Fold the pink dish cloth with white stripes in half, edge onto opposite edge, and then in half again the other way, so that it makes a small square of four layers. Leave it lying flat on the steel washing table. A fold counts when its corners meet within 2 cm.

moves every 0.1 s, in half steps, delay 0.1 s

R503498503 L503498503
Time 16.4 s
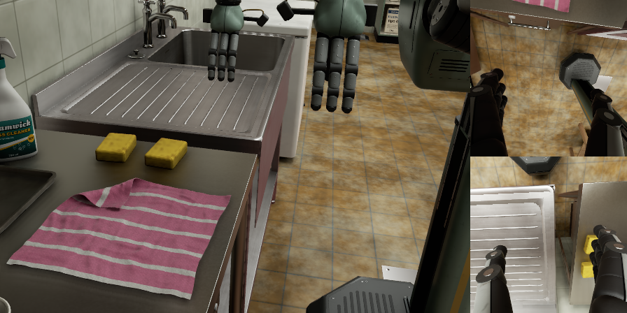C527 R498588545500600501486501401126t500425645i523574647m500574647r477574647e553501597 L541565444501600500514500599126t500576645i523426647m500426647r477426647e615482429

Li500498499r500498499
Li500490495r500490495
Li500486493r500486493
Li500480489r500480489
Li500485491r500485491
Li500487491r500487491
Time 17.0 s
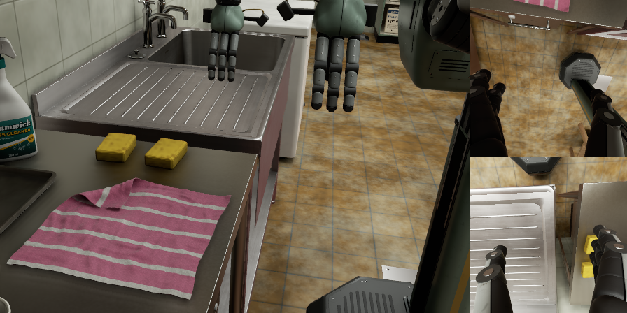C527 R498588545500600501486501401126t500425645i523574647m500574647r477574647e553501597 L541565444501600500514500599126t500576645i523409638m500426647r477409638e615482429

Li500491493r500491493
hold
Li500497497r500497497
Ri500503499r500503499
Ri500511495r500511495
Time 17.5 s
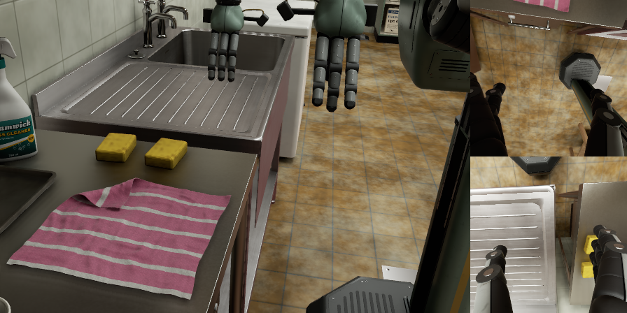C527 R498588545500600501486501401126t500425645i523574647m500574647r477574647e553501597 L541565444501600500514499599126t500576645i523399631m500426647r477399631e615482429

Ri500517491r500517491 Li500497497r500497497
Ri500521487r500521487
Ri500517489r500517489
Ri500511492r500511492
Ri500508494r500508494
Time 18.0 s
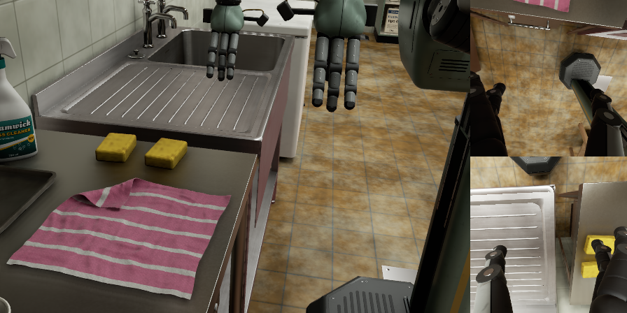C527 R498588545500600501486501401126t500424645i523598633m500574647r477598633e553501597 L541565444501600500514499599126t500576645i523400631m500426647r477400631e615482429

hold
hold
R502504500 L502504500
R502518500e499522496 L502516500e496518499
R503534503e499538496 L503532503e496534501
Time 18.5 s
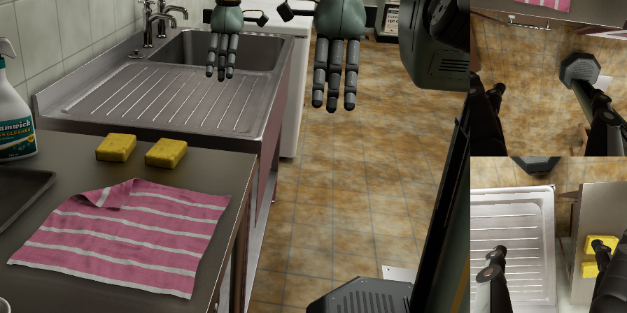C527 R498589545500600501486501401126t500424645i523603629m500574647r477603629e553501596 L541566444501600500514500599126t500576645i523400631m500426647r477400631e615482429

R503546503e498546498 L503544503e496544499
R502546502e497546497 L502546502e495544497
R503544503e497546497 L502544502e495544497
R504538501e498544498 L503540503e496542499
R504534501e501540496 L503532503e497538503
